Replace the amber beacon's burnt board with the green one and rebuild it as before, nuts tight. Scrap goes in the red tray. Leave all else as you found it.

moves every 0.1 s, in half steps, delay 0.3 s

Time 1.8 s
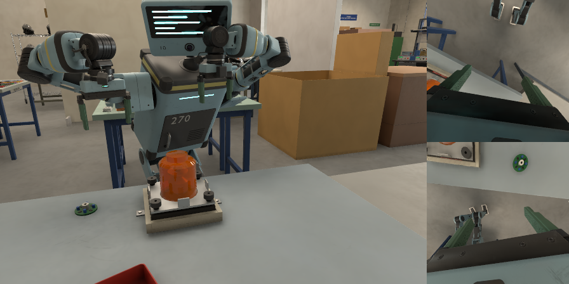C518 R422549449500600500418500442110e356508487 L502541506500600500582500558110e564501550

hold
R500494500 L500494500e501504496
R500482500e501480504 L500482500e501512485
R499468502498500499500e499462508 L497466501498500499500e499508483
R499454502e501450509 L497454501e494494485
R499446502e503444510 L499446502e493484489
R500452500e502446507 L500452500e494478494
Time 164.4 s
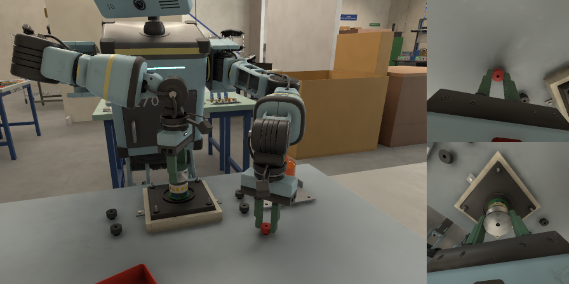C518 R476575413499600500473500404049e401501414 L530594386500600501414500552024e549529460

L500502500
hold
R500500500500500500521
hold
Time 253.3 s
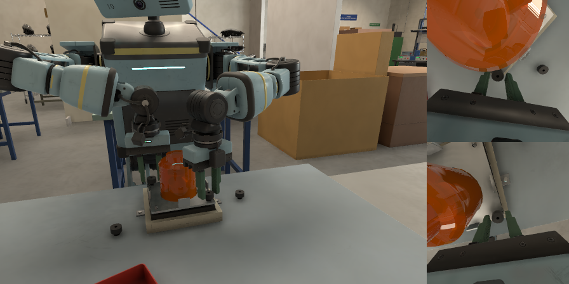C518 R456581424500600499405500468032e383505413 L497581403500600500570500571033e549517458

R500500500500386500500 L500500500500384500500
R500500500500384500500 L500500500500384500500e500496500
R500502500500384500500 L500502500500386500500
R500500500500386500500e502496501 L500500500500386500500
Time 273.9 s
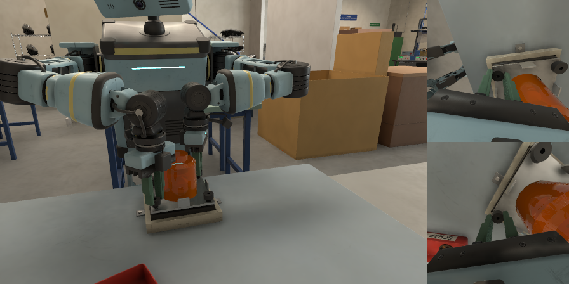C518 R464580394499600500552501585023e391513412 L488581433500600501492501400025e558519464

R500504500500530500500 L499502502500530500500
R500504500500564500500e500496500 L499502502500564500500
R500504500500592500500 L499502502500592500500
R500504500500608500500 L500502500499608502500
R500504500500614500500e500498500 L500502500499616502500e500490500
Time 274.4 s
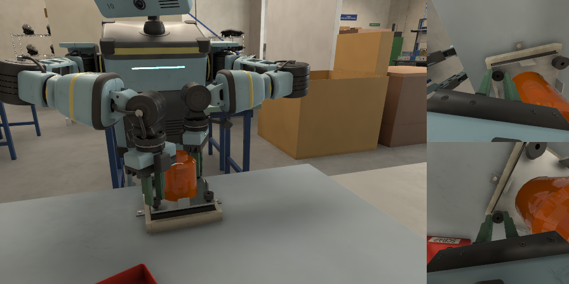C518 R464580394499600500564501577023e391513412 L488581433500600500477501403025e558519464

R501504498500616500500 L500502500499616502500
R501504498500618500500e500496500 L500502500499616502500
R500504500500618500500 L500502500499616502500
R500504500500616500500 L500502500499614502500
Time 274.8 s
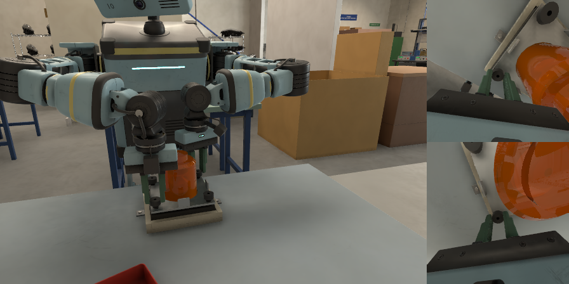C518 R464580394499600500600501510023e391512412 L488581433500600501415501448025e558518464

R498504499500616500500e500496500 L500502500499614502500e500492500
R498504499500616500500 L500502500499616502500
R498504499500616500500 L499502502501616503500
R498504499500616500500e502496501 L499502502501616503500
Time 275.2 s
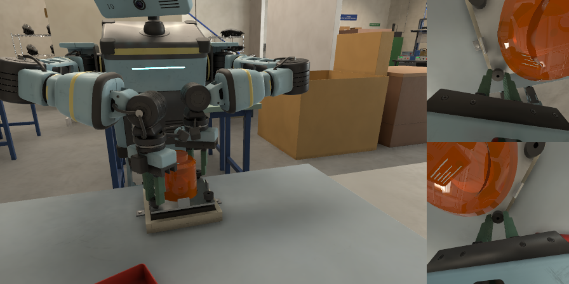C518 R464580394500600500572500431023e391512412 L489581433501600500404501529025e558517464

R498504499500618500500 L499502502502616501500
R498504499500616500500 L499502502502614501500
R498504499500616500500e502496501 L499502502502614501500e501492498
R497504501500616500500 L499502502502616501500
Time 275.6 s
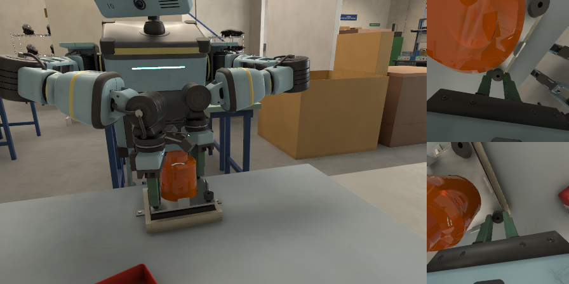C518 R464580394500600500496500400023e391511412 L489581433500600500460500592025e558515464

R497504501500616500500 L499502502502616501500
R497504501502616501500e504496499 L499502502502614501500
R499504502502618501500 L499502502502616501500
R499504502500616500500 L499502502502614501500e498494499
